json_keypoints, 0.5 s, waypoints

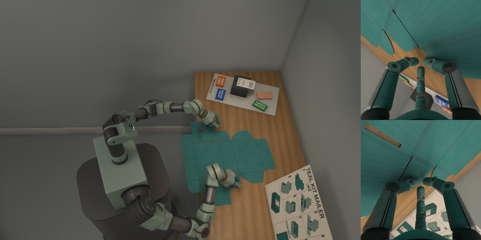R 574 -145 874, 61 -8 -79, 78 -11 62, 11, tips 0 -13 147, 12 7 146, -12 7 146. L 633 231 873, 58 -21 -79, -74 27 -61, 12, tips 0 14 147, 12 -7 147, -12 -7 147. Base. Camera 67 -612 2356, 20 53 -82, 93 -36 0
{"right": {"points": [500.6, -134.9, 967.9, 561.9, -143.2, 863.9, 586.2, -146.6, 883.2], "thumb": [0.0, -13.4, 146.5], "index": [12.0, 6.5, 146.3], "middle": [-12.0, 6.5, 146.3]}, "left": {"points": [563.8, 256.4, 967.5, 621.0, 235.4, 862.8, 644.9, 226.8, 882.6], "thumb": [0.0, 14.4, 147.1], "index": [12.1, -7.1, 146.7], "middle": [-12.1, -7.0, 146.7]}, "base": [0.0, 0.0, 0.000]}

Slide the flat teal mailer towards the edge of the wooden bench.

{"right": {"points": [467.7, -193.6, 978.5, 528.6, -196.1, 873.9, 554.6, -197.2, 894.2], "thumb": [0.0, -14.6, 146.8], "index": [12.2, 6.6, 146.4], "middle": [-12.2, 6.6, 146.4]}, "left": {"points": [563.9, 256.4, 967.3, 620.7, 235.6, 862.3, 645.5, 226.7, 882.8], "thumb": [0.0, 14.3, 146.1], "index": [12.0, -6.6, 147.1], "middle": [-12.0, -6.6, 147.2]}}
